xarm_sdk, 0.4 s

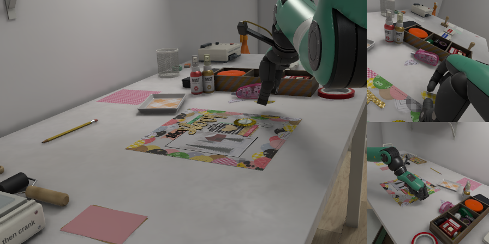R 602 -139 780, 12 21 -97, 83 -55 -1, 8, tips 24 36 133, 27 75 136, 8 54 87. Camera -298 320 1079, 91 -25 -32, -29 -96 -6
arm.set_servo_cartesian([601.7, -138.5, 779.6, -179.2, -14.1, 56.1])
arm.set_gripper_position(58)
arm.move_thumb(24.4, 36.3, 133.5)
arm.move_index(27.1, 75.0, 135.5)
arm.move_middle(8.4, 54.5, 87.0)

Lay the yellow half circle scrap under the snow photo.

arm.set_servo_cartesian([565.0, -118.9, 780.6, -179.3, -14.3, 72.8])
arm.set_gripper_position(34)
arm.move_thumb(24.5, 38.6, 132.7)
arm.move_index(27.4, 72.5, 134.6)
arm.move_middle(8.4, 54.5, 86.8)
